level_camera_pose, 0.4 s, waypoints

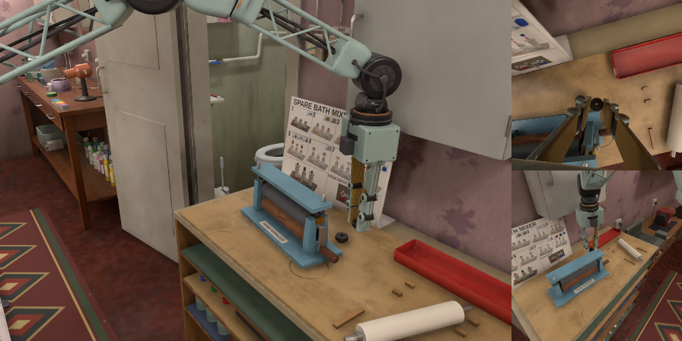R 247 487 876, 0 100 0, 24 0 -97, 30. Base. Camera 591, 0 38 92, 100 0 0
R562622469500600500524500403030 B500500500

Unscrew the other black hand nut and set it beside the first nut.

R563636469501600500476500403000
